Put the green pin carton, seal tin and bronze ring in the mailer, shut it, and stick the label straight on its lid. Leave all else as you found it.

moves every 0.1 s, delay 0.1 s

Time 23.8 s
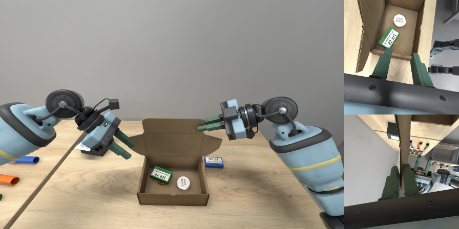C534 R522571337411540522498546411010e605596274 L466584327562579499499499400035e382565274

R499513486543499498500 L477497540500500498500
R499516489543498499497 L486506535
R499516492539498499500e504521462 L494510525
R499514494535497499500e506512470 L498510516500500500500
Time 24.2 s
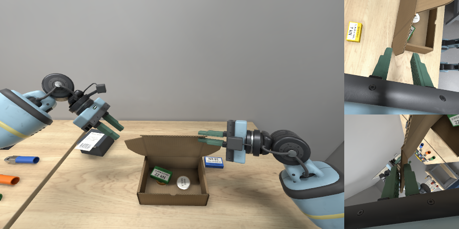C534 R522575330411519541499590457010e608609256 L455581343564577498498499400035e386563278

R500513496530497499500e502510477 L500507510
R500509499517498500500e499507487 L500504505
R500506501506500500500
R500503502501500500505
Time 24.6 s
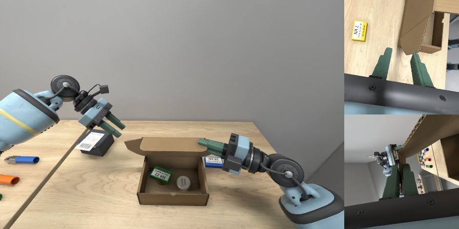C534 R522579327409500542500600498008e609613246 L454584347564577498498499400035e389563281

hold
R500502502499500500496
hold
hold
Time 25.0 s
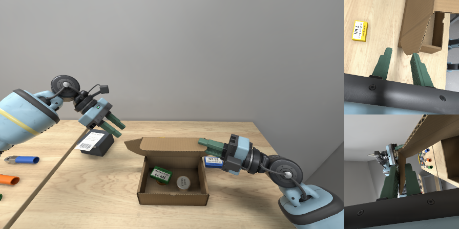C534 R522579327409500542500600499011e609614246 L454584347564577498498499400035e389563281

R500500500500500500500
hold
hold
hold
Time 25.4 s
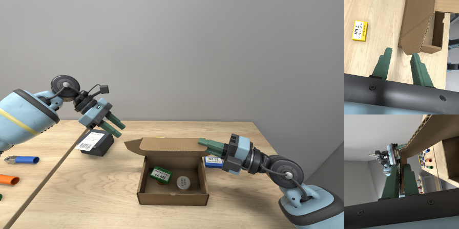C534 R522578327410500543499600500010e609614246 L454584347564577498498499400035e389563281

hold
R500508501511498499500
R500514500523496498500e479518488 L500500501
R500517501528496498500e469522487
R500515501530496498500e468519491
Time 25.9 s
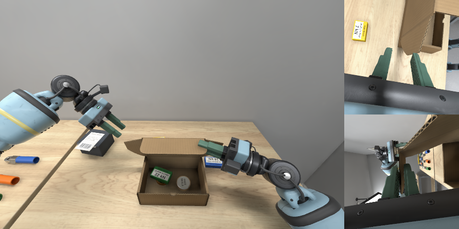C534 R522580327408494540500599517011e605617244 L454584347564577498498499400035e389563281

R500514501532497498500
R501514503536497497500
R501513504539497497500
R501511505535498498500
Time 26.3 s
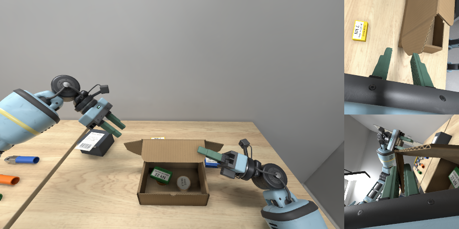C534 R522586327406478527502574568010e590624243 L454584348564577498498499400035e389563281

R500508504529499499500
R500505503518499499500
R500503502507499500530
R500496499491500500500
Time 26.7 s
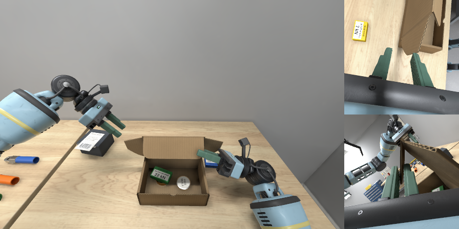C534 R522588328406471516501545589011e585624246 L454584347564577498498499400035e389563281

R500488496476500500500
R508488495478500501500
R520495495490500501495e514498492
R527499495499499497500e515497494
